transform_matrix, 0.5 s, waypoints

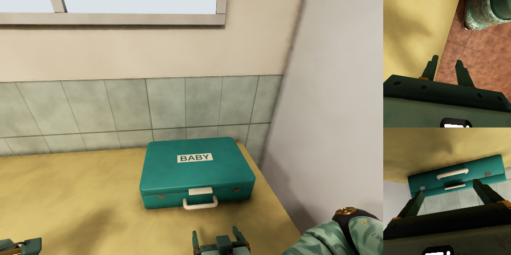R 381 -183 893, 84 -19 -50, 22 98 0, 110. L 364 263 957, 1 0 -100, -99 14 -1, 40. Base. Head -19 30. Camera 144 -29 1411, 82 -28 -50, -32 -95 0
right matrix: -0.490 0.217 0.844 0.381 0.109 0.976 -0.188 -0.183 -0.865 0.000 -0.502 0.893; gripper: 0.110
left matrix: -0.141 -0.990 0.008 0.364 -0.990 0.141 -0.005 0.263 0.003 -0.009 -1.000 0.957; gripper: 0.040
base: 0.000 0.000 0.000
head: -0.330 0.525

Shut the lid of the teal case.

right matrix: -0.492 0.218 0.843 0.384 0.110 0.976 -0.188 -0.184 -0.863 0.000 -0.505 0.892
left matrix: -0.141 -0.990 0.005 0.366 -0.990 0.141 -0.004 0.262 0.003 -0.006 -1.000 0.957
base: -0.010 0.001 0.000
head: -0.328 0.528
